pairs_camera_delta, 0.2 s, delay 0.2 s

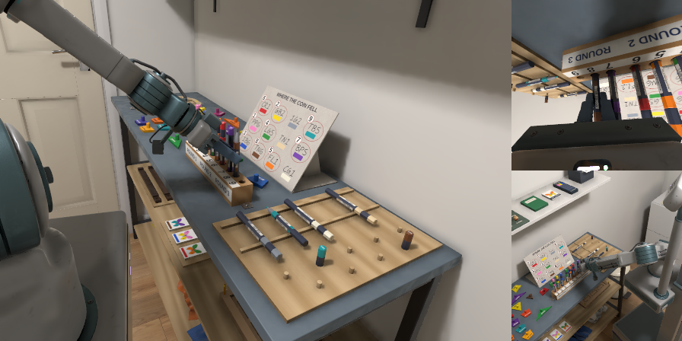R -49 -32 739, 70 53 48, -26 -43 86, 12. Base. Camera 391, 7 -90 -43

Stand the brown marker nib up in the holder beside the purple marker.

position x=-1 y=+11 z=+6 rotation rx=+0.0 ry=-0.1 rz=+0.1 grip=-12 | base forward=+0 left=+0 turn_left=+0.0
